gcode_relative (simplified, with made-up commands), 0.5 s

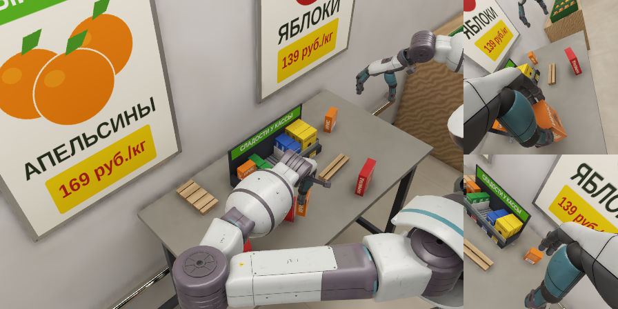R 597 -454 273, 0 0 -100, 96 29 0, 97, tips 21 -1 153, 34 117 155, 9 117 155. L 492 58 209, 2 -1 -100, -49 87 -2, 63, tips 22 -15 153, 33 -98 155, 9 -99 154. Base. Camera -105 829 1338, 55 -44 -70, -66 -75 -5

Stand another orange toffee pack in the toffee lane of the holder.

T2 G91 G1 X141.8 Y-3.0 Z-2.4 A0.0 B0.2 C-21.5 S48.0
